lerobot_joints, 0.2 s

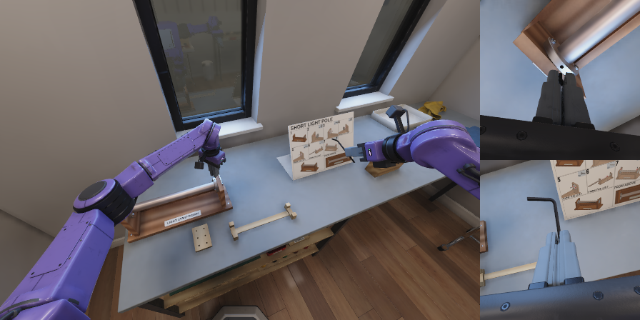R joints 124 89 71 122 -77 -71 -140, 532 -347 396, 68 18 -71, 25 -97 0, 3. L joints 77 19 104 64 37 114 154, 612 107 202, 0 0 -100, 52 86 0, 7. Torso joints 841. Base. Head 0 45. Camera 132 0 760, 71 0 -71, 0 -100 0
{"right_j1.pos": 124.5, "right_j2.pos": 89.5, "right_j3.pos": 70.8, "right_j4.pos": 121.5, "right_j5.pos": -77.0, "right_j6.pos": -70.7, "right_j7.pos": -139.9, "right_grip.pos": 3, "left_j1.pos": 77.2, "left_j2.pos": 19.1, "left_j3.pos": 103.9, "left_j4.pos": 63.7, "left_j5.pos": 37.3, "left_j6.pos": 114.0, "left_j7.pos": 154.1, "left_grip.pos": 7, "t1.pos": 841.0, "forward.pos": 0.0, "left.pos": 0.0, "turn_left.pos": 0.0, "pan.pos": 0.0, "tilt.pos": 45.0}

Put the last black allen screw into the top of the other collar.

{"right_j1.pos": 124.5, "right_j2.pos": 89.4, "right_j3.pos": 70.8, "right_j4.pos": 121.5, "right_j5.pos": -77.0, "right_j6.pos": -70.7, "right_j7.pos": -139.9, "right_grip.pos": 0, "left_j1.pos": 76.8, "left_j2.pos": 19.5, "left_j3.pos": 104.2, "left_j4.pos": 63.9, "left_j5.pos": 37.8, "left_j6.pos": 114.0, "left_j7.pos": 153.8, "left_grip.pos": 0, "t1.pos": 841.0, "forward.pos": 0.0, "left.pos": 0.0, "turn_left.pos": 0.0, "pan.pos": 0.0, "tilt.pos": 45.0}
